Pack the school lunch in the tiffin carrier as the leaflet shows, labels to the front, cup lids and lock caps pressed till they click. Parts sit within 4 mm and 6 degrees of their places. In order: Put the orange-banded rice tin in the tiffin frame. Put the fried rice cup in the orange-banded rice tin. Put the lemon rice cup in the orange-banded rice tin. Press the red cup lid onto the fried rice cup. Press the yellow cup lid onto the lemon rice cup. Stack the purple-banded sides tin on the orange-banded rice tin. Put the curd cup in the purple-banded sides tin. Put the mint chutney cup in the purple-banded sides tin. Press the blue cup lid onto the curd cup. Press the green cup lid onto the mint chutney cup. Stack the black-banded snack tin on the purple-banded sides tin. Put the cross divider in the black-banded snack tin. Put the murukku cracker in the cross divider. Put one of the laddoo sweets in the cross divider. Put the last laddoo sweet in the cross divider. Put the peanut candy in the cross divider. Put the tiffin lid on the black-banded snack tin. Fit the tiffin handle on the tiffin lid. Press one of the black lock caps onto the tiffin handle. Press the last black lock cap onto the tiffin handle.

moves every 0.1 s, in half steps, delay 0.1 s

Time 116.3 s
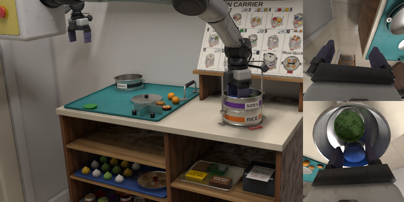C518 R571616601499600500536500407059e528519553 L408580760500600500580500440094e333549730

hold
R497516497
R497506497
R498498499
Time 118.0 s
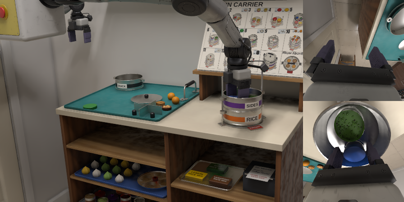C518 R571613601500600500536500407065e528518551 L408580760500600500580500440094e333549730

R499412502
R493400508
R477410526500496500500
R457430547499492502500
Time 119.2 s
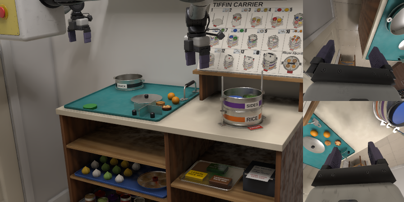C518 R534591633500600499553499415073e530511559 L408580760500600500580500440094e333549730

R402520545502486501500e508506551
R398522540500484500500e507504559
R397522535500484500500e506510559
R399524529500486500500e502516562
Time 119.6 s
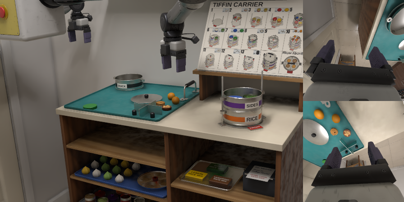C518 R512595642501600500562500422073e531513571 L408580760500600500580500440094e333549730

R396526526499486502500e500518570
R396526526499486502500
R395526524502488501500
R396524522502488501500
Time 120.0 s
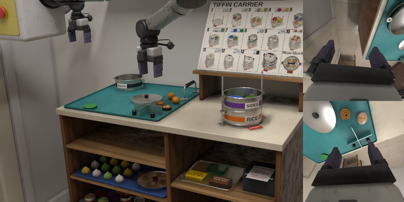C518 R489601648500600500570500428073e530519587 L408580760500600500580500440094e333549731

R397524523500486500500e480534586
R397526524500486500500e473534592
R395526524500488500500e467538592
R394526521499488502500e459542592
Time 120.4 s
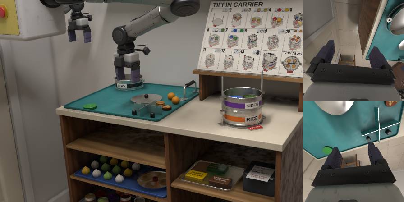C518 R466607653501600500577500436073e525527607 L408580760500600500580500440094e333549730

R396524522499486502500e452544587
R397526523500486500500e444544585
R397526523500488500500e434546583
R397528523502488501500e432544576
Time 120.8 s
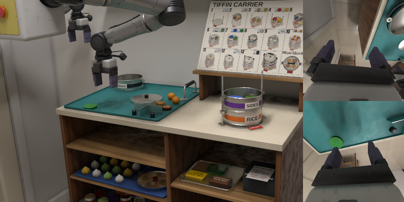C518 R440613658500600500583500445073e512537627 L408580760500600500580500440094e333549730

R413538519502488501500
R434550514500490500500
R464550507
R487542502
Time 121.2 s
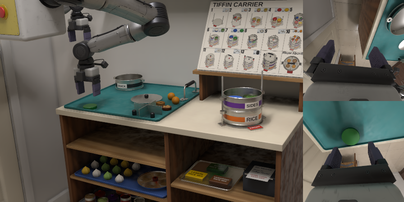C518 R427623661501600500586499449073e500546636 L408580760500600500580500440094e333549730

R498526499
R500512500
hold
hold
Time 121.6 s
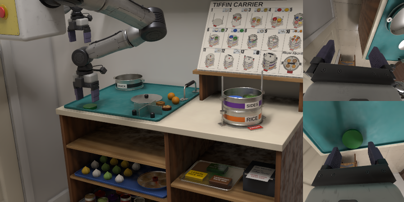C518 R427626661500600500586500449073e499549636 L408580760500600500580500440094e333549730

R500500500
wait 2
R500522500
R503544499e491520497
R501544498
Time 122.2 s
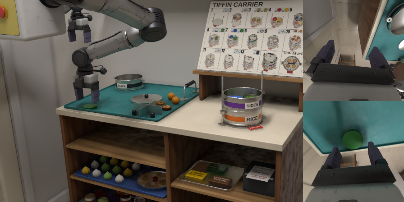C518 R427630661500600500586500449073e497551635 L408580760500600500580500440094e333549730

R500530500
R500516500
hold
hold
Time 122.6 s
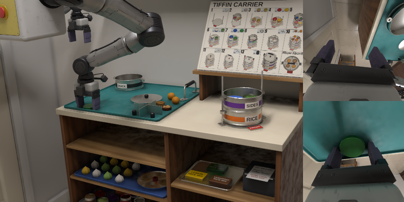C518 R427635660500600500586500449073e496554635 L408580760500600500580500440094e333549730

R502500501500500500460
R500500500500500500460
R500500500500500500460
hold
R500500500500500500460
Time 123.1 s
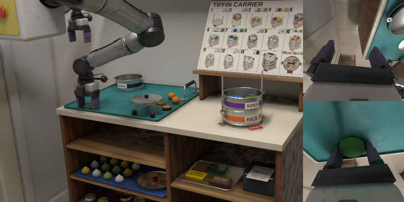C518 R427635661500600500586500449059e496554635 L408580760500600500580500440094e333549730

R500500500500500500490
R500500500500500500490
R500500500500500500490
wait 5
R504472499
R513446498
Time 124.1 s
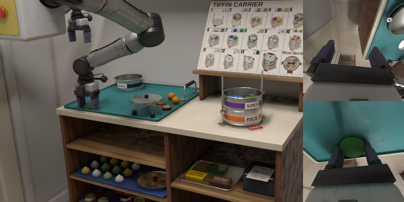C518 R428631660500600500586500449059e497552635 L408580760500600500580500440094e333549730

R539444492500504500500e541456486
R562454485500510500500e556454466
R583468479500514500500e565458446
R594476477500514500500e565460433
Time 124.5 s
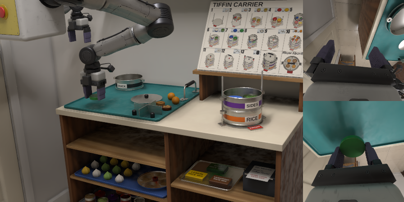C518 R440622658500600501583500444059e509543627 L408580760500600500580500440094e333549730

R599480476500514500500e563458426
R599480476498514499500e557458424
R599480474498514499500e551458422
R599480476500514500500e544460420
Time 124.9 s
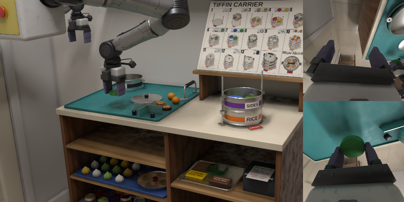C518 R462618652500600500576500435059e522534611 L408580760500600500580500440094e333549730

R599480476500514500500e538460418
R601480475500514500500e531458420
R600482472500514500500
R599482470500514500500
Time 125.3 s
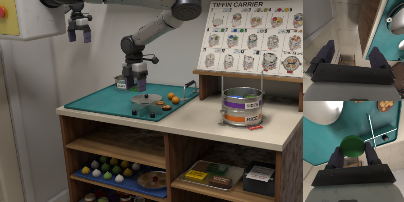C518 R485613647500600500569500427059e529525592 L408580760500600500580500440094e333549730

R595482469500514500500
R597482467499514497500
R598482465501514498500e504474432
R596482465501516496500e502472437
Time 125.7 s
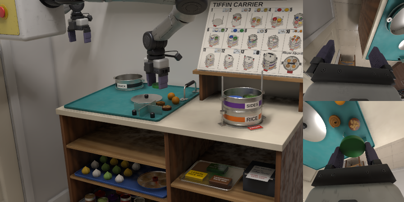C518 R509609639500600501559500420059e531519575 L408580760500600500580500440094e333549730

R597484463502516494500
R596484460502514494500
R596482460504514495500
R594484458504514495500
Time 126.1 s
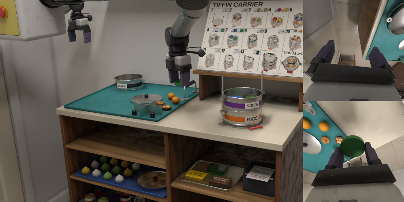C518 R527606631504600502551500414059e530516561 L408580760500600500580500440094e333549730

R595486456502514494500
R593486455502514494500e492490461
R591484455502516494500e491488463
R592484453502514494500e491492465
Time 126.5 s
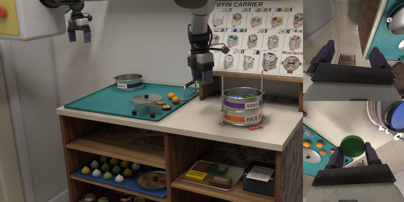C518 R551602620508600504540500408059e528514552 L408580760500600500580500440094e333549730

R592486451504514495500e492494472
R594486453504514495500
R591486455502514494500
R587490455502514494500
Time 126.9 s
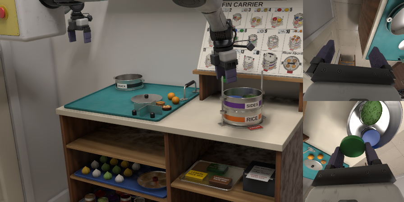C518 R569599611512599505531501405059e527513547 L408580760500600500580500440094e333549730

R572510463502512494500
R551528475501508496500
R527538488501504498500
R510536495
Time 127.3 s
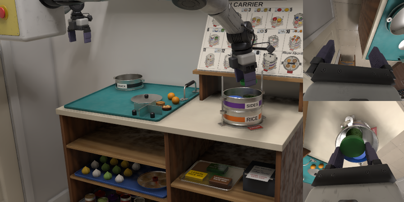C518 R581604605514599505525502403059e528516550 L408580760500600500580500440094e333549731

R501526498
R498512499
R500504500
hold
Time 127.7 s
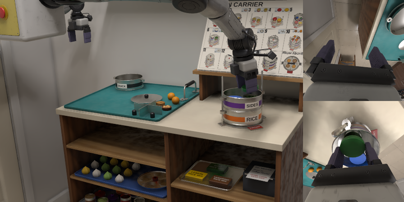C518 R581607604514599505525501403059e528517551 L408580760500600500580500440094e333549730

hold
R499510502
R500520500
R498524499
R498522499
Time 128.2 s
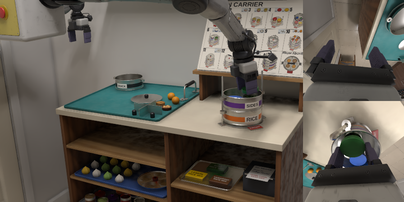C518 R581610604514599505525501403059e528519553 L408580760500600500580500440094e333549730

R500518500e504504514
R502512501
R506506502
R508504503
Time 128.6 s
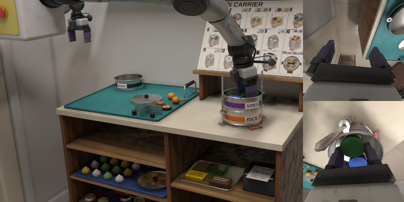C518 R581614605514599505525501403059e529519555 L408580760500600500580500440094e333549730

R506502502497500508500
R502502501495500515500
R499502502494500519500
R497502501494500519500
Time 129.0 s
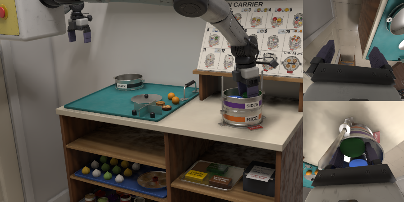C518 R582614605505600502525501403059e529521559 L408580760500600500580500440094e333549730

R498502499
R498502499
R499504497498500499500
hold
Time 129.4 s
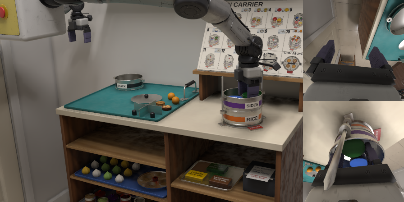C518 R581615605500600500525500403059e530522561 L408580760500600500580500440094e333549730

R500500500
hold
R500500500
R500508500
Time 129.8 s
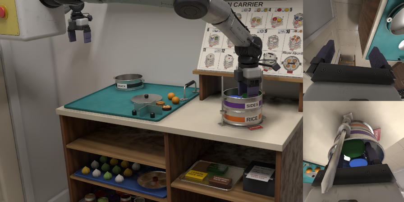C518 R581615605500600500525500403059e530522562 L408580760500600500580500440094e333549730

R498516499
R497518497
R495522496
R495522496499500502500
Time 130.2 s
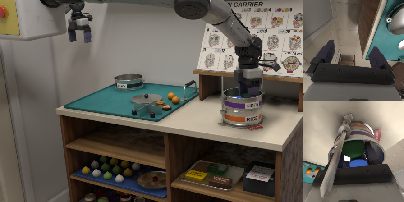C518 R582616605501600501525500403059e530523562 L408580760500600500580500440094e333549730

hold
R496506499
R496498499
R498496499
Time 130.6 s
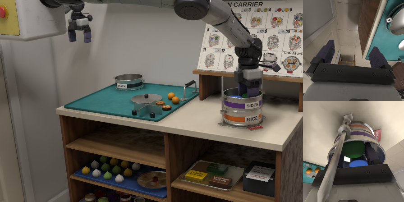C518 R581616605500600500525500403059e530523562 L408580760500600500580500440094e333549730

hold
hold
hold
hold
R500498500500500500510
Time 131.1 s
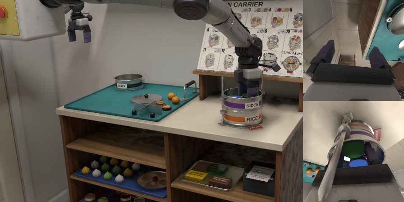C518 R581615605500600500525500403059e530523562 L408580760500600500580500440094e333549730

R500498500500500500506
hold
hold
R500496500
R497472503
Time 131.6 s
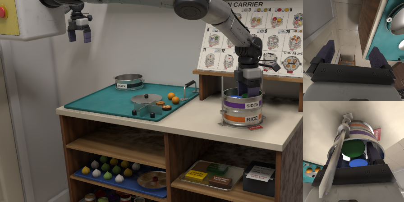C518 R581615605500600500525500403065e530523561 L408580760500600500580500440094e333549730

R493446508500500500496
R475442523500504500500e501464479
R454452544500508500494e500464487
R435474562500512500500
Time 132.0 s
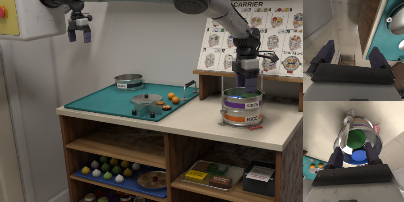C518 R577605609500600500523500403056e529516557 L408580760500600500580500440094e333549730

R425492572500514500494
R420498576499514502500
R420498576499514502494
R420498576500514500500e507492542
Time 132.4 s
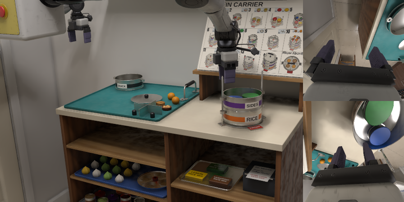C518 R559602626500600500511500401043e530514562 L408580760500600500580500440094e333549730

R420500576502514501494
R420500574502514501500
R420500574499514502495
R420500576499514502500e502502570
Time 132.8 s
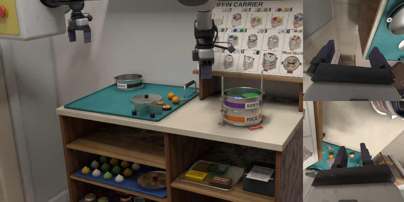C518 R543602641500600500502500400033e531514573 L408580760500600500580500440094e333549730

R421502577500514500495e499496571
R422502575500512500500e495502570
R420502574500512500500e492506575
R420504576502514501500e487506582
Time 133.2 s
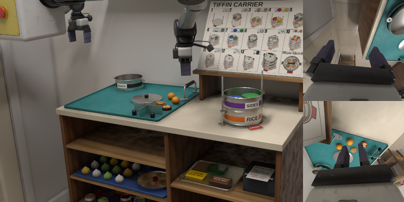C518 R523602660500600500490500400027e530514590 L408580760500600500580500440094e333549730

R420508574502514501500
R420506574500514500500
R420508574500514500500
R421508577500514500500e468510584
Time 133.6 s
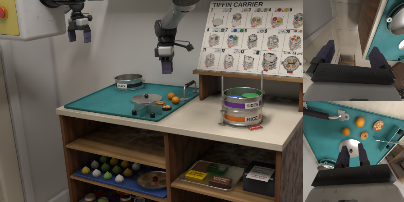C518 R505604676500600500479500402027e526518608 L408580760500600500580500440094e333549730

R422510575500514500500e461514586
R420508574502512501500e459514579
R420510574502512501500e452518579
R420510574500514500500e447520577
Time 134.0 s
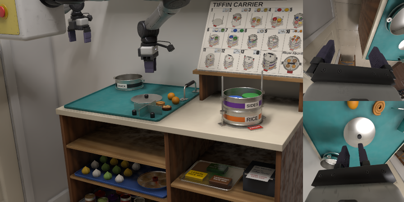C518 R490606691500600500471500404027e516521627 L408580760500600500580500440094e333549730

R420510574500514500500e438524578
R422510575500514500500e433524574
R420510576502514501500e428522571
R420510574502514501500e422524569
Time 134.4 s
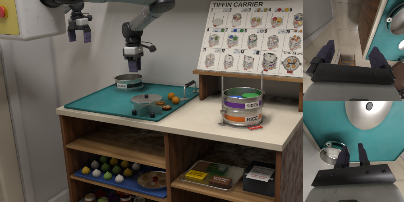C518 R472608707500600500460500408027e501526643 L408580760500600500580500440094e333549730

R423510573500512500500e415524564
R428512569500512500500
R438514559502512501500
R461524535
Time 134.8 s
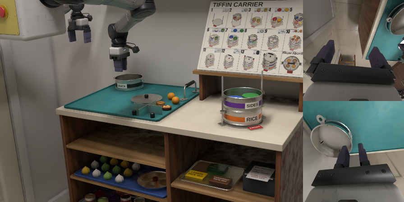C518 R455611723500600499451499413027e482532655 L408580760500600500580500440094e333549730

R484528516501502498500
R498522506
R499512502
hold
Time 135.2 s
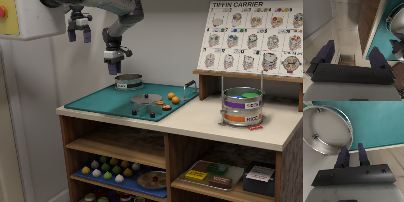C518 R452616727500600500449500414027e477536657 L408580760500600500580500440094e333549730

hold
hold
R521510488500502500500
R537522479
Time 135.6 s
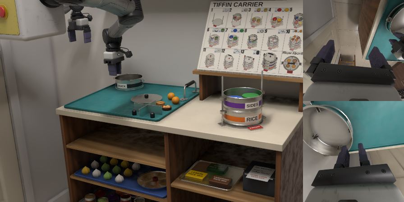C518 R454617725500600500449500414027e479536656 L408580760500600500580500440094e333549730

R534538482
R516548491e494524494
R503544497
R500532500
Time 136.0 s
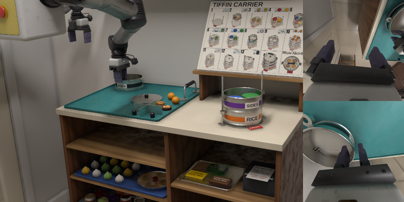C518 R458627723500600500449500414027e479541654 L408580760500600500580500440094e333549730

R500516500
R502504501
R502500501
R500500500500502500474
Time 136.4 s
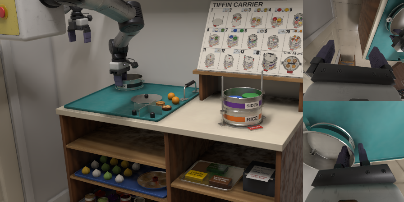C518 R458628723500600500449500414027e478543654 L408580760500600500580500440094e333549730

hold
hold
hold
hold
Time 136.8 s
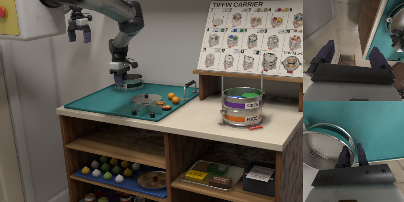C518 R458628723500600500448500415009e478543654 L408580760500600500580500440094e333549730

hold
hold
hold
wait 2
R504472495
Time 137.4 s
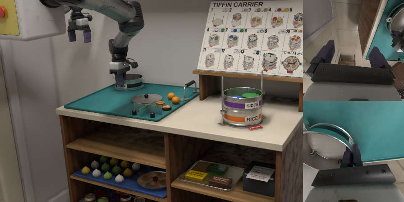C518 R458627723500600500448500415005e478543654 L408580760500600500580500440094e333549730

R508444488500498500500
R523436468502494501500
R537446445500490500500e585444461
R549456424500488500500e588448451
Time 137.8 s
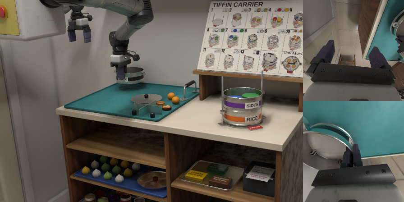C518 R462616716500600500452500412005e492533649 L408580760500600500580500440094e333549730

R552462414500486500500e589454437
R555466411500486500500e582458433
R555470411498486499500e572460431
R555468413498486499500e565464427
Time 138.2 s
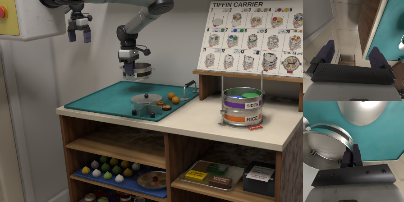C518 R474609697500600500461501408005e510523635 L408580760500600500580500440094e333549730

R555468413500486500500e560466421
R555468411499486502500e558462414
R557470412500486500500
R558470414500486500500
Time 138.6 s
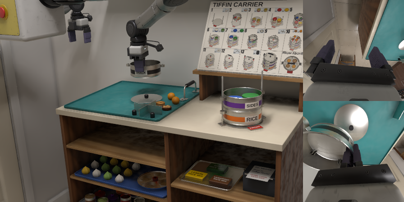C518 R488601675500600501473501404005e522516616 L408580760500600500580500440094e333550731

R560468417500486500500
R562470417498486499500e533468401
R566472417498486499500e526470403
R567472419500486500500e517478398
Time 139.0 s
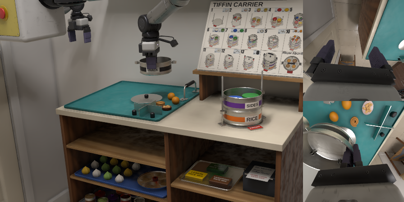C518 R502595657500600500483500401005e530510594 L408580760500600500580500440094e333549730

R568474422500486500500e514482397
R570476422500486500500e507484399 Le500500500
R574474426500486500500e500488401
R573476427500486500500e493512394
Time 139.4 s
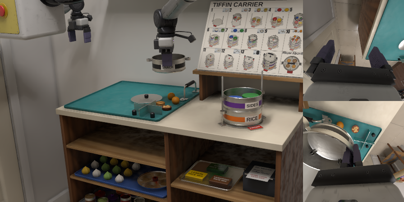C518 R517589640499600500494500400005e531507571 L408580760500600500580500440094e333549730

R577474429501486498500
R579480429501486498500
R580478432500486500500
R582478433500486500500
